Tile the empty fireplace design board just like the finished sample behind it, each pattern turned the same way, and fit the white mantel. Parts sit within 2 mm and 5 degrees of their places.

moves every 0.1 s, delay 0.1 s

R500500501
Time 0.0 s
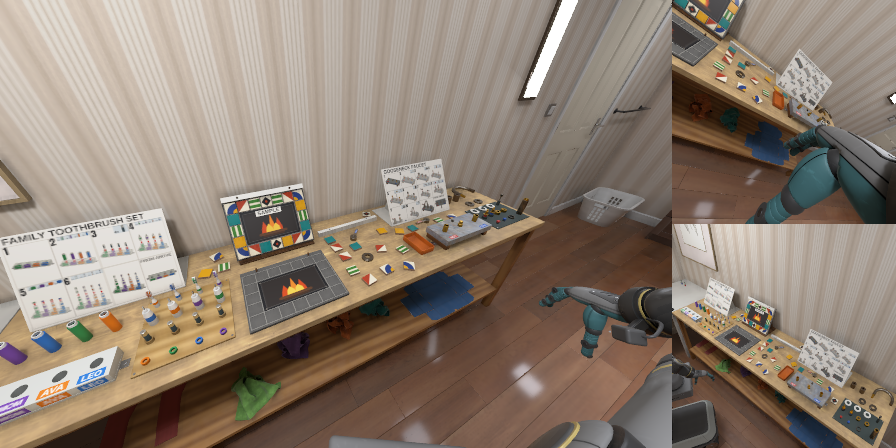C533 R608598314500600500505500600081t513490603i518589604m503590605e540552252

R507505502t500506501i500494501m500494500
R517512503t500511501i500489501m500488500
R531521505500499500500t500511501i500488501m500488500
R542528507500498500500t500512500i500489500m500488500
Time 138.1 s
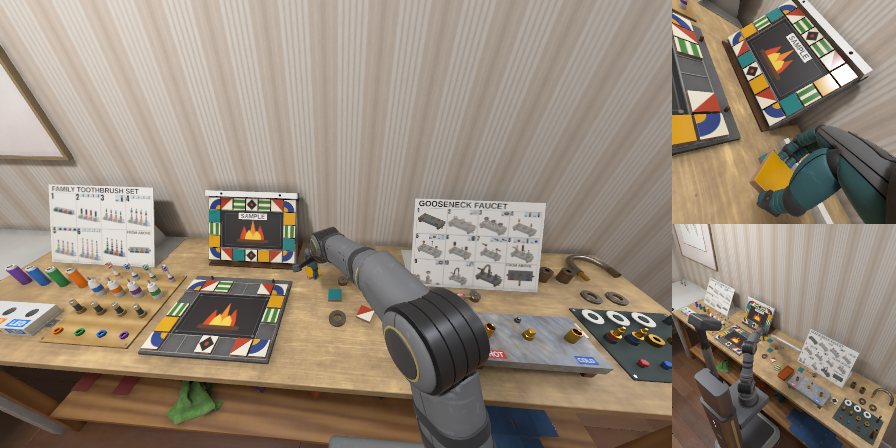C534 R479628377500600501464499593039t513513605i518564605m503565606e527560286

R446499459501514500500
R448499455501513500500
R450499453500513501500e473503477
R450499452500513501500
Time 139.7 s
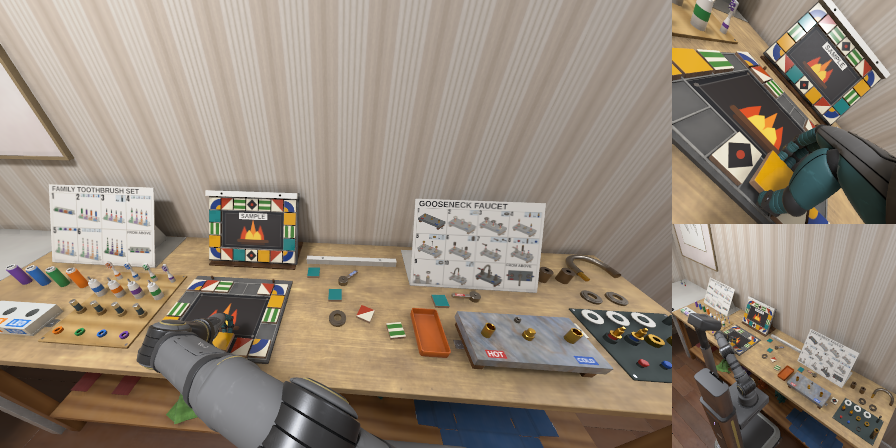C534 R426642330500600502509498600039t513513605i518564605m503565606e493574267

hold
hold
R502499501
hold
R502499501
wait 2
R501502500
R501506499500499499500t500517497m500494498
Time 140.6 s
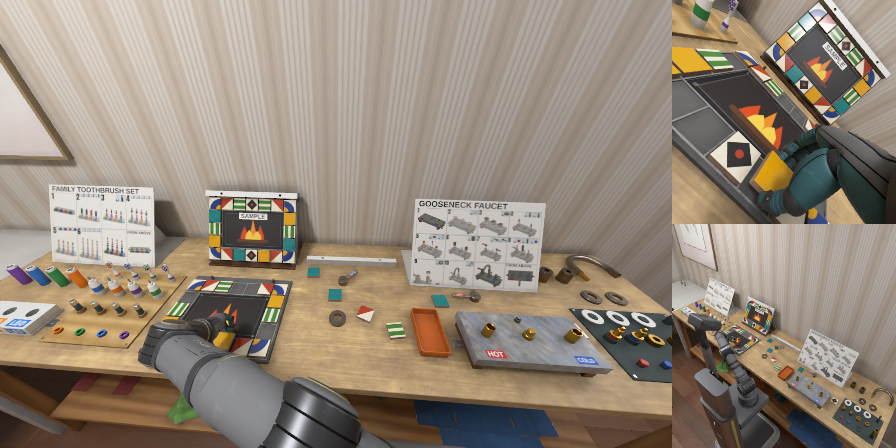C534 R427642331500600502509498600039t513513605i518564605m503565606e494574267

R501509499
R501509500
R501507500
R501505500t501518496i499489498
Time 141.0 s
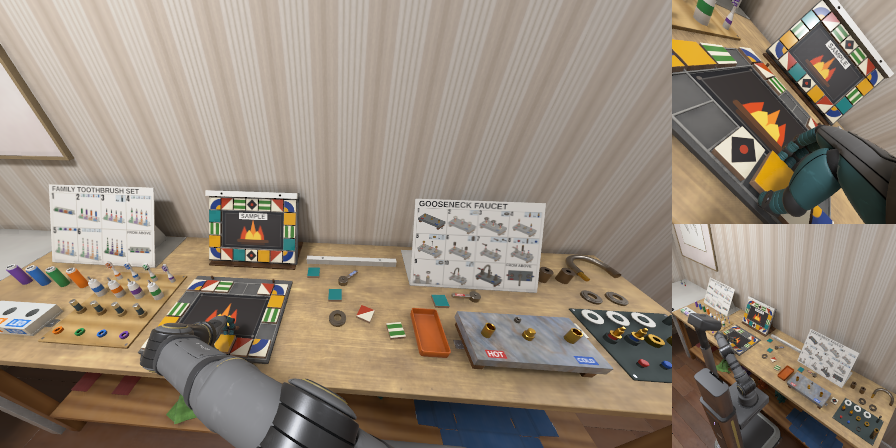C534 R427645330501600502508498600039t513513605i518564605m503565605e493575267

R500503500
R500502501t500514498i500492499m500495499
R501502501t500505500i500497500m500498500
Rt500499500i501500500m500501500
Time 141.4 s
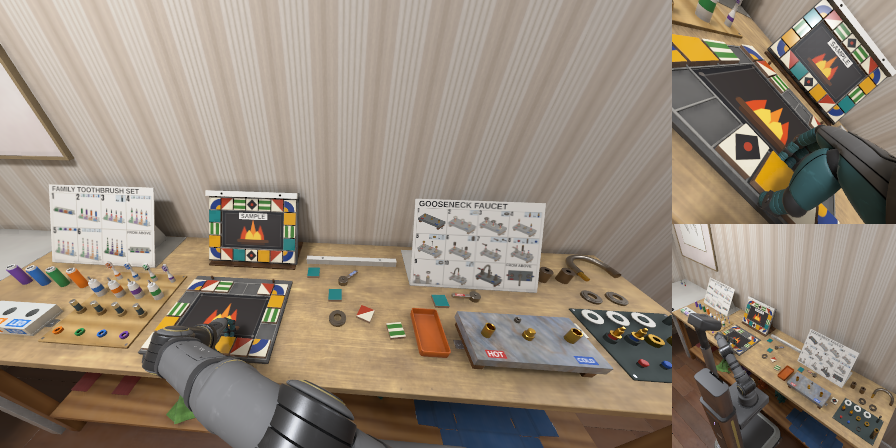C534 R427647330501600502508498600039t513513604i517564605m503565605e492575267

Rt500499500i500501500m500501500
Rt500498500i500502500m500502500
Rt500498500i500503500m500503500
Rt500495500i500506500m500506500
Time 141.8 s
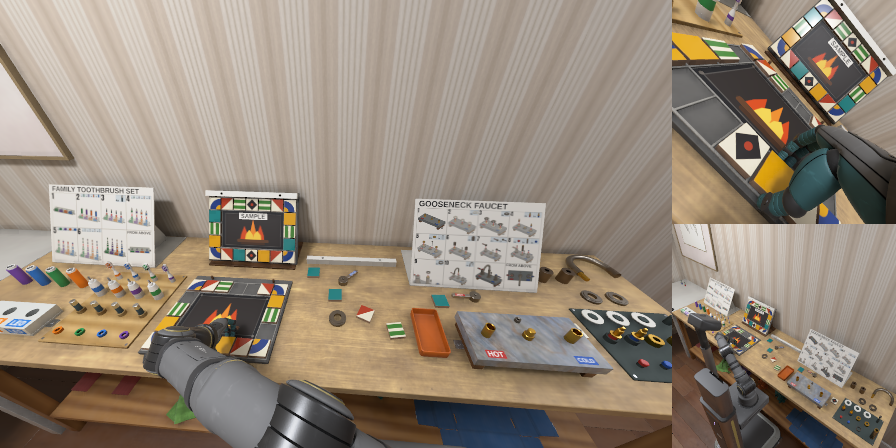C534 R427647330501600502508498600044t513510605i518567605m503567605e492575267

Rt500496500
hold
R501493501t500499500
R503480501
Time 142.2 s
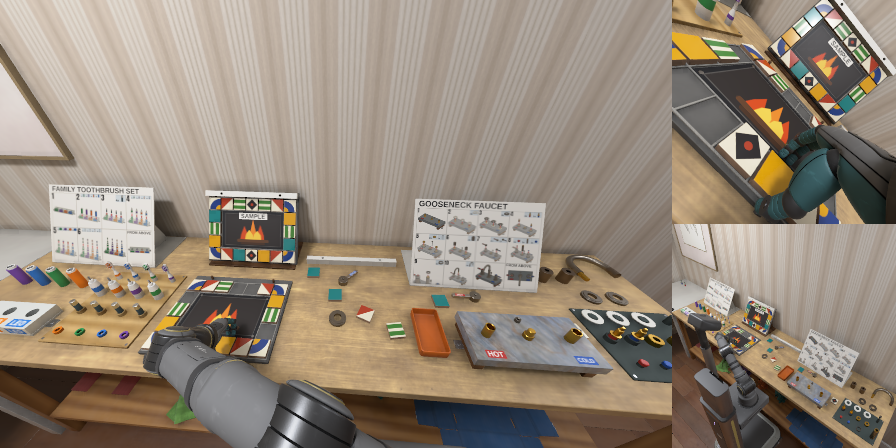C534 R427647330501600502508498600053t513506605i518571605m503572605e492575267

R512469505
R528464511
R544468518
R555477523
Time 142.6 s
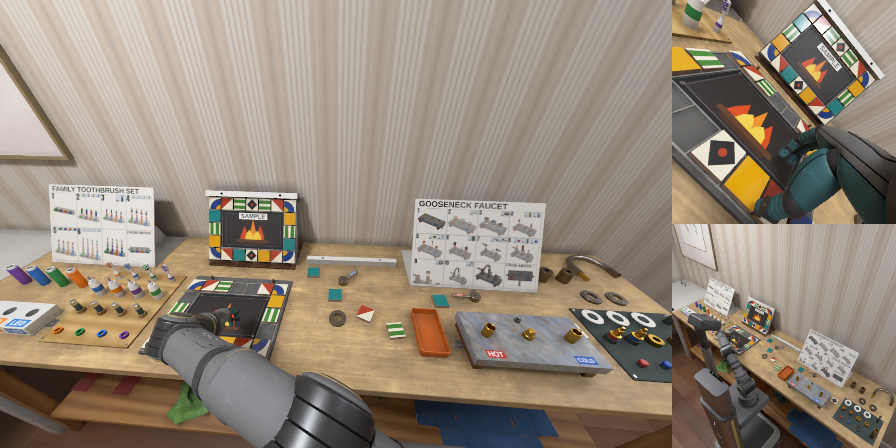C534 R435636333501600502508498600053t513506605i518572605m503572605e500568267

R560487525
R562494526
R563497526
R563499526
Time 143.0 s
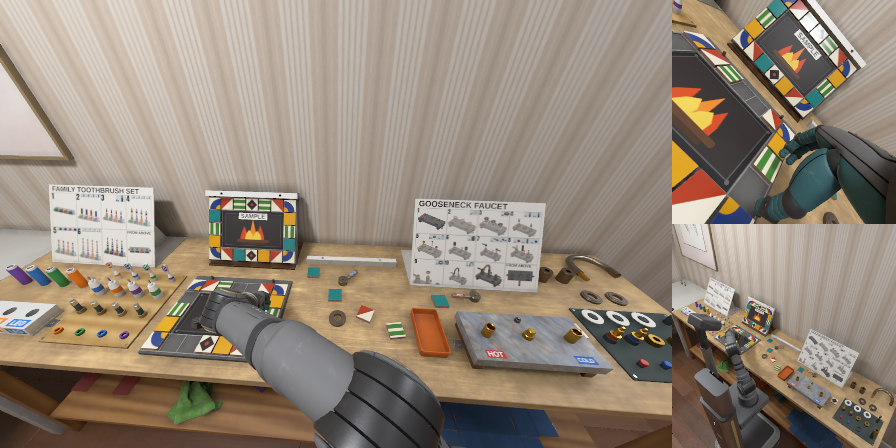C534 R456633342501600502508498600053t513506605i518572605m503572605e512559267

R563499526500500500500
R563499526
R563499526500499500500
R563500526
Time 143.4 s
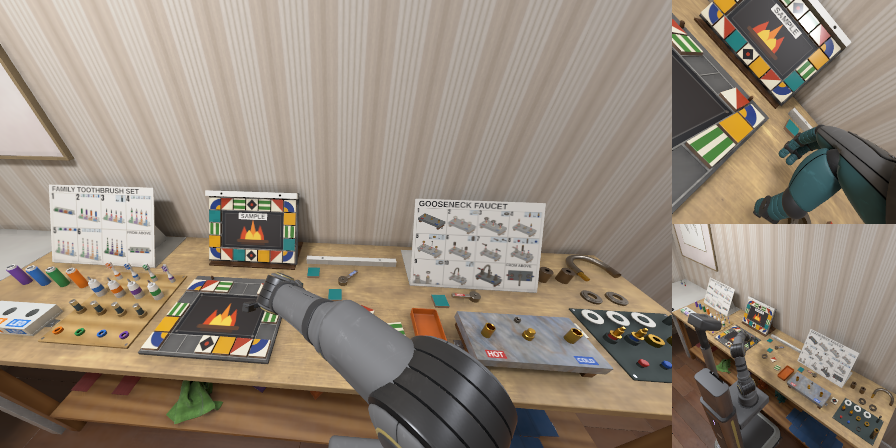C533 R478634351501600502507498600053t513506605i518572605m503572605e524556268

R563500526
R563500525
R563500525
R563499526
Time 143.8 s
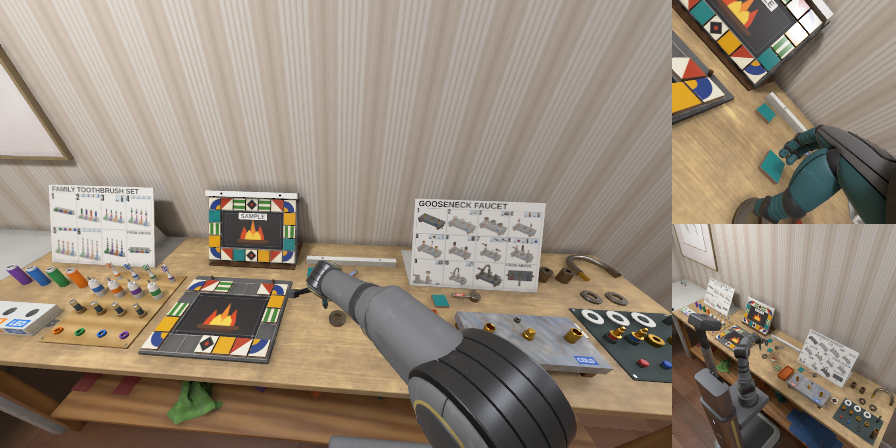C533 R500634360501600501506498600053t513506605i518572605m503572605e531554268

R563499526
R563499524
R564499521
R566499517
